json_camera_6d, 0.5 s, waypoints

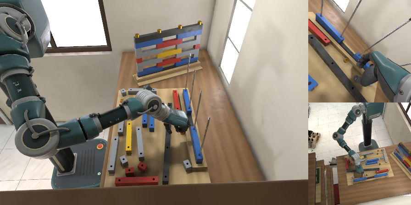R 88 112 799, 5 74 67, 97 -19 14, 31, tips 15 24 124, 24 70 126, 7 70 125, -10 40 65, -22 39 59. Base. Camera 743, -2 -72 -70
{"arm": {"position": [0.088, 0.112, 0.799], "rotation": [-0.230, -0.649, 0.726, 0.972, -0.191, 0.137], "gripper": 0.031, "thumb": [0.015, 0.024, 0.124], "index": [0.024, 0.070, 0.126], "middle": [0.007, 0.070, 0.125], "ring": [-0.010, 0.040, 0.065], "little": [-0.022, 0.039, 0.059]}, "base": [0.000, 0.000, 0.000]}

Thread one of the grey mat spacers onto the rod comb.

{"arm": {"position": [0.074, 0.103, 0.816], "rotation": [-0.713, -0.382, 0.588, 0.684, -0.562, 0.465], "gripper": 0.031, "thumb": [0.015, 0.024, 0.124], "index": [0.024, 0.070, 0.126], "middle": [0.007, 0.070, 0.125], "ring": [-0.010, 0.040, 0.065], "little": [-0.021, 0.039, 0.060]}, "base": [0.000, 0.000, 0.000]}
